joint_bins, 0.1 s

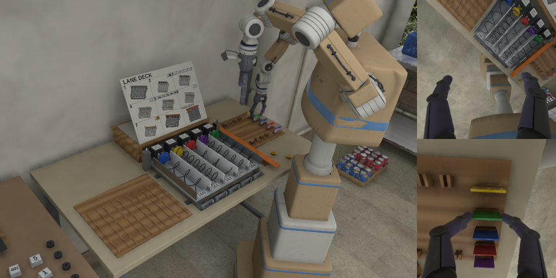R joints 63 71 -126 83 -28 -2 -121, 215 -547 35, 0 0 -100, -71 -71 0, 52, tips 0 -34 146, 0 34 147. L joints 136 3 -116 81 -76 49 -106, 394 111 495, 0 0 -100, 0 -100 0, 126, tips 0 75 146, 0 -74 147. Torso joints 719. Base. Camera 531 1366 1105, -3 -84 -55, -100 -3 9

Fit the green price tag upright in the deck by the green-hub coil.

137 136 130 138 117 124 126 72 128 130 128 128 125 127 128 128 128 128 128 128 128 255 128 128 128 128 128 128 128 128 128 128
